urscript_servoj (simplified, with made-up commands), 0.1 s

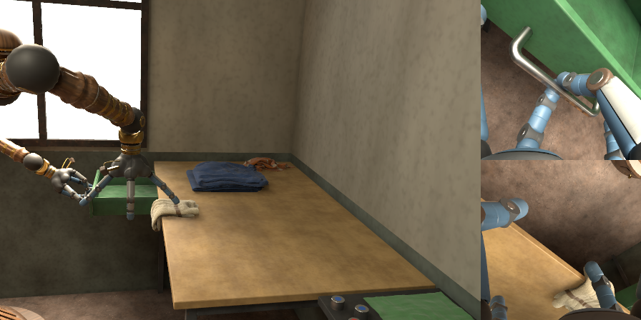R joints 107 103 -110 136 85 -66 -28, 347 -536 937, 0 0 -100, 58 82 0, 112, tips 0 -66 179, 144 0 159, 0 66 179, -146 0 158. L joints 77 63 -134 111 -13 -19 -113, 613 183 716, 67 -49 -56, 45 -33 83, 0, tips 0 6 176, 116 0 177, 0 -6 177, -116 0 177. Torso joints 324. Base. Camera -463 -1674 1484, 73 63 -26, 66 -75 7
right: servoj([1.8658, 1.7986, -1.9228, 2.3654, 1.4846, -1.1604, -0.4808])
right: rq_move(109)
right: set_thumb([0.000, -0.066, 0.179])
right: set_index([0.144, 0.000, 0.159])
right: set_middle([0.000, 0.066, 0.179])
right: set_ring([-0.146, 0.000, 0.158])
left: servoj([1.3415, 1.0996, -2.3468, 1.9451, -0.2327, -0.3401, -1.9642])
left: rq_move(255)
left: set_thumb([0.000, 0.006, 0.176])
left: set_index([0.116, 0.000, 0.177])
left: set_middle([0.000, -0.006, 0.177])
left: set_ring([-0.116, 0.000, 0.177])
set_torso([0.324])
set_base([0.000, 0.000, 0.0000])

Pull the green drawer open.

right: servoj([1.8663, 1.7985, -1.9231, 2.3662, 1.4836, -1.1601, -0.4803])
right: rq_move(108)
right: set_index([0.147, 0.000, 0.157])
right: set_ring([-0.146, 0.000, 0.157])
left: servoj([1.3425, 1.0990, -2.3470, 1.9459, -0.2351, -0.3433, -1.9640])
left: set_thumb([0.000, -0.015, 0.161])
left: set_middle([0.000, 0.028, 0.148])
left: set_ring([-0.116, 0.000, 0.176])
set_base([0.000, 0.000, 0.0003])
